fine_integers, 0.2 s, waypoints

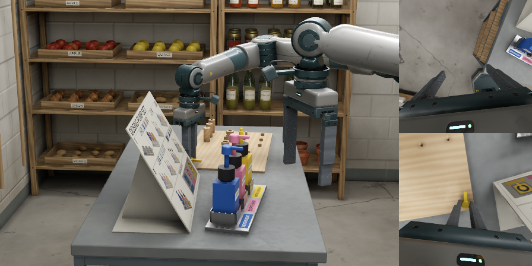R 629 -485 31, 0 0 -100, 75 66 0, 24. L 674 310 254, 0 0 -100, 0 -100 0, 128. Base. Camera 1323 1401 679, -35 -90 -27, -93 36 0
62874,-48519,3129,-13028,-28582,-27,2448,67445,31030,25440,-31409,-10,39,12800,0,0,0

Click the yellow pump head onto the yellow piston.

62954,-48489,5091,-13022,-28597,-27,15,67459,31032,25425,-31415,-9,48,12800,-3,-2,-3
